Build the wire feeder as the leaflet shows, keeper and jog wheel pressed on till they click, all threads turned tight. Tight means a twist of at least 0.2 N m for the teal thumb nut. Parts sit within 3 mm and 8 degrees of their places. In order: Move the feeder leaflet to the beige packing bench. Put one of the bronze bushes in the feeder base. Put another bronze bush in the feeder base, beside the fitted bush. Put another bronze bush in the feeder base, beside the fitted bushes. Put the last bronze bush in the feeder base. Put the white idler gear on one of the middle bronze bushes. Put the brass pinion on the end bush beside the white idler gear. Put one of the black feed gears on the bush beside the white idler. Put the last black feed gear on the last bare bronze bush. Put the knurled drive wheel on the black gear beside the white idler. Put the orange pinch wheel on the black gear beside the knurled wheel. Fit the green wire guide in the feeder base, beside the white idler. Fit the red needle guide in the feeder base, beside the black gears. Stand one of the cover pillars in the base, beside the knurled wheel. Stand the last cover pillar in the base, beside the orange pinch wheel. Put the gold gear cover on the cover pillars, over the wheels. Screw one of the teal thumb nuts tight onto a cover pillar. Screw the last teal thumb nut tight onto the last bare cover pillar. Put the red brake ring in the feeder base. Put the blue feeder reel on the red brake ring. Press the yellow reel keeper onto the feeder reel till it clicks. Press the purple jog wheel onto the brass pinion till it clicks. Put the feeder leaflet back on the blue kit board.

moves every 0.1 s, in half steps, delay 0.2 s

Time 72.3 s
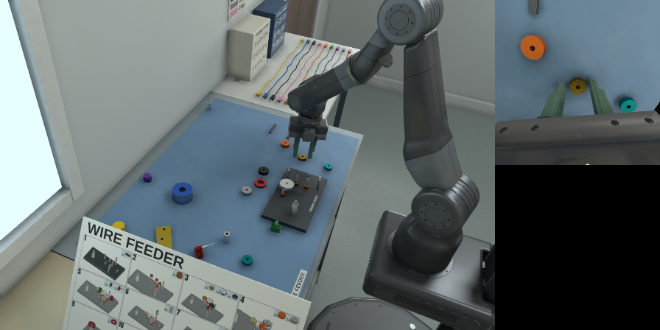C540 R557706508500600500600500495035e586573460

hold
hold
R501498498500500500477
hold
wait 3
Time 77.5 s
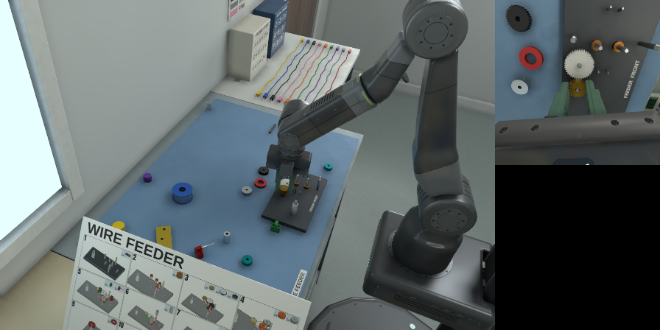C540 R538699462500600499598500479023e587567434

R503508499
R501508498
R500504500
hold
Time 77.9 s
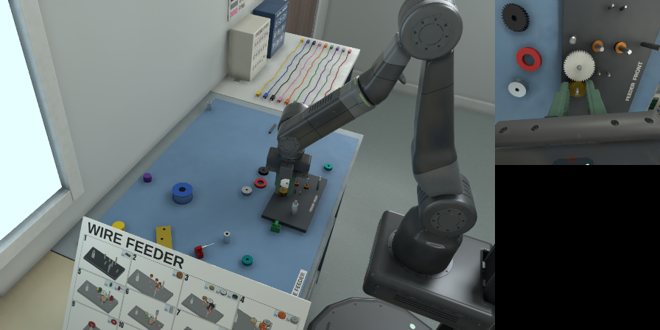C540 R538702462500600500598500479023e585568434

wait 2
R503500499500500500510
R503500499500500500507
hold
R500500500
hold
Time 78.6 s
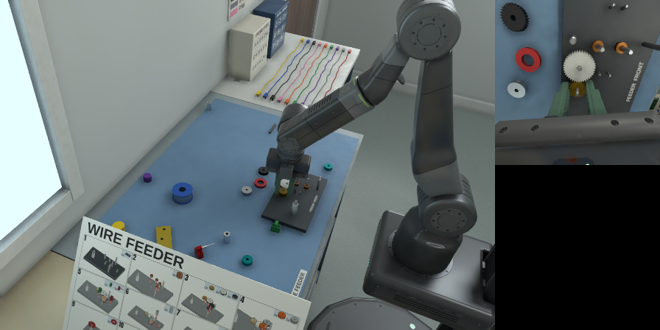C540 R538702462500600500598500479023e585568434

hold
R503494499
R503480499
R500464496
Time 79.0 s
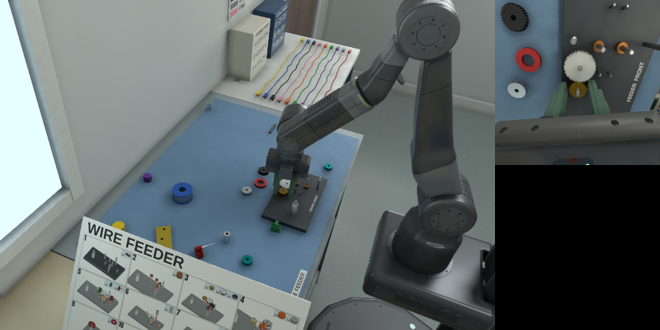C540 R538702462500600499598500479030e584568434

R486446476500490500500
R472436453500476500500
R456448428500464500500
R448466411500454500511
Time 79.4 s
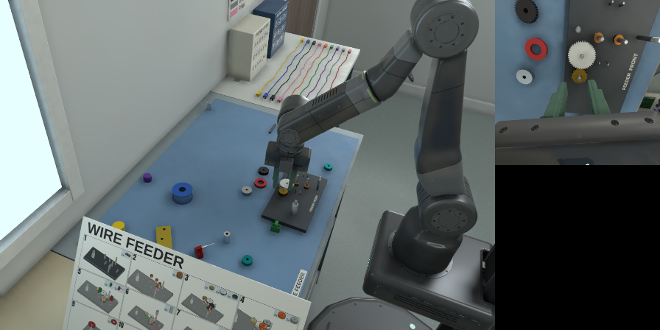C540 R535691457500600500599500487030e592565430

R442480406500448500500
R443486407500444500500
R445492408498442499500
R445496408498440499500
